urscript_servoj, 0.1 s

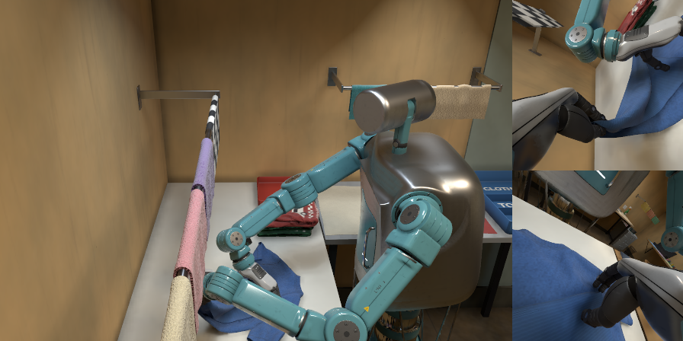R joints 74 -17 -75 30 95 -88 -105, 439 100 26, 0 0 -100, -84 54 0, 45, tips 15 17 124, 21 77 125, 4 77 126. L joints 49 30 -22 82 74 -71 -62, 609 201 127, 33 -13 -93, -27 94 -22, 0, tips 12 -43 124, 26 -46 124, 4 -53 126. Torso joints 278. Base. Camera 453 1142 986, 1 -89 -45, -100 -1 0
servoj([1.2831, -0.3016, -1.3019, 0.5187, 1.6550, -1.5421, -1.8281]) # right
rq_move(135) # right
set_thumb([0.015, 0.017, 0.124]) # right
set_index([0.021, 0.077, 0.125]) # right
set_middle([0.004, 0.077, 0.126]) # right
servoj([0.8586, 0.5246, -0.3841, 1.4252, 1.2873, -1.2363, -1.0800]) # left
rq_move(255) # left
set_thumb([0.012, -0.043, 0.124]) # left
set_index([0.026, -0.046, 0.124]) # left
set_middle([0.004, -0.053, 0.126]) # left
set_torso([0.278])
set_base([0.000, 0.000, 0.0000])

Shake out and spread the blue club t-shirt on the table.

servoj([1.2961, -0.3079, -1.3720, 0.4901, 1.7268, -1.5179, -1.8505]) # right
rq_move(134) # right
set_thumb([0.015, 0.016, 0.124]) # right
set_index([0.021, 0.076, 0.125]) # right
set_middle([0.004, 0.076, 0.126]) # right
servoj([0.8562, 0.5234, -0.3848, 1.4211, 1.2874, -1.2339, -1.0846]) # left
set_thumb([0.017, -0.063, 0.115]) # left
set_index([0.020, -0.036, 0.119]) # left
set_middle([0.005, -0.044, 0.122]) # left
set_torso([0.279])
set_base([0.000, 0.000, -0.0005])
